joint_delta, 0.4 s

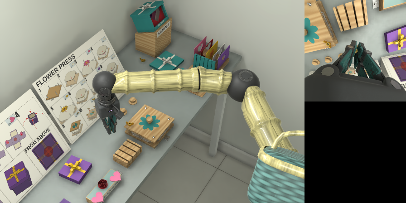R joints 98 19 87 84 97 90 -112, 812 59 917, 1 0 -100, 7 100 0, 6. Torso joints 520. Base. Camera -182 441 2143, 60 -35 -72, -50 -87 0

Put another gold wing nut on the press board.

R497609518623499516187494 B500500500
